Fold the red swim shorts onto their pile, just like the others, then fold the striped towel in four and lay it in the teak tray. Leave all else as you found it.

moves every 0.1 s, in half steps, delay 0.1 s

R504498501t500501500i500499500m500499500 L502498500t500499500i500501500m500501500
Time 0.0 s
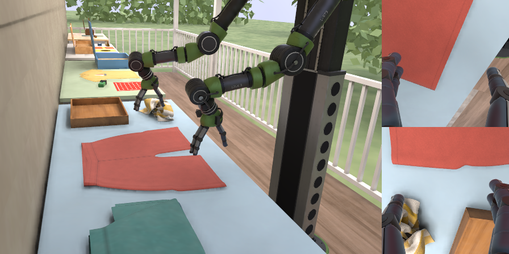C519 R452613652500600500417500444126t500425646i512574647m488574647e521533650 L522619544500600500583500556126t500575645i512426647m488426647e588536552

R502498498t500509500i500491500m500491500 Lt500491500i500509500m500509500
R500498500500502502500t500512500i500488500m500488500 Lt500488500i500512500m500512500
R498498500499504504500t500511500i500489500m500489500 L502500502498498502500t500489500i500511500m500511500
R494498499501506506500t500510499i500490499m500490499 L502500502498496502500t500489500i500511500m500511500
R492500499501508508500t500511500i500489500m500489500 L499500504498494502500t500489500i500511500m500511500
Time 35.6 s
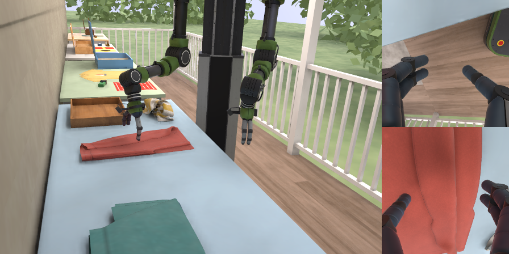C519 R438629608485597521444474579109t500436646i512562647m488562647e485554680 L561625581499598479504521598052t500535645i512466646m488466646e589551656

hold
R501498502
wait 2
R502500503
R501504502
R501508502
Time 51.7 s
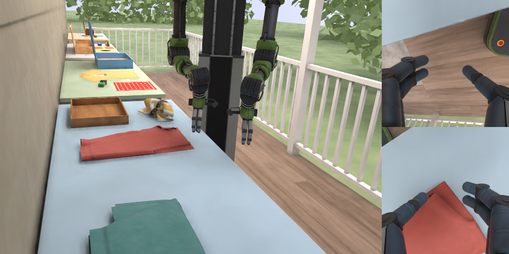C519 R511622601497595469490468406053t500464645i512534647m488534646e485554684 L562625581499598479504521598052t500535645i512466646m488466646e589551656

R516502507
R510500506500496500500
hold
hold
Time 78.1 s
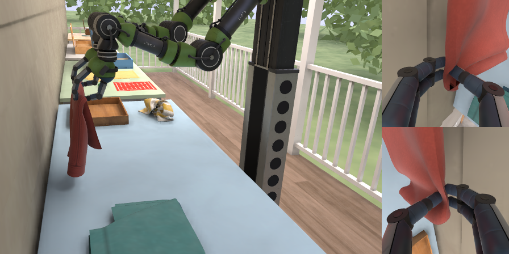C519 R399565551437575477430433475002t500488642i512507646m488507647e482522620 L415565503437575478571566525001t500513643i512495646m488494647e515534543

B500557498
B500560498
B500563498
B501565498
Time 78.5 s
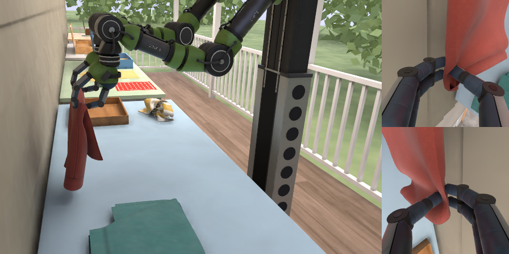C519 R406565528437575478430433475002t500488642i512507646m488507647e490522597 L422565481437575478571566524001t500513643i512495646m488494647e523534521

B501567498
B501568498
B501568498
B501566498
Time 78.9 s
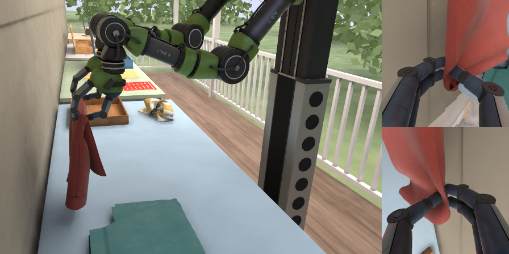C519 R413565506437575478430433476002t500488642i512507646m488507647e497521577 L429565458437575478571566524001t500513643i512495646m488494647e529534501

B500564498
B500562498
L503496506 B501559498
B501556499
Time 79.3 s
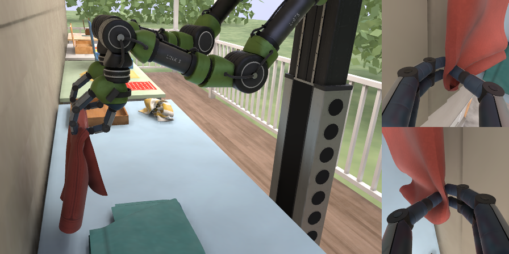C519 R421565481437575479429433476002t500488642i512507646m488507647e505522552 L437565434437575479571566523001t500513643i512495646m488494647e537534476

B500551499
B500546499
B501540498
B501534499
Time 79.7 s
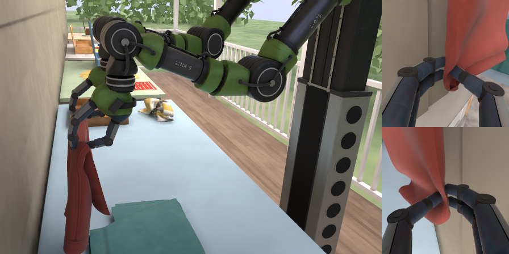C519 R428565460437575479429433476002t500488642i512507646m488507647e513522528 L443565412437575479571566523001t500513643i512495646m488494647e544534451

B500527499
B500520500
B500513499
B500506500
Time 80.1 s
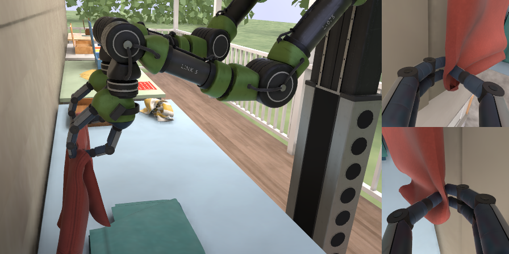C519 R430565452437575479429433476002t500488642i512507646m488507647e515522521 L446565405437575479571566523001t500513643i512495646m488494647e546534444

hold
hold
hold
hold
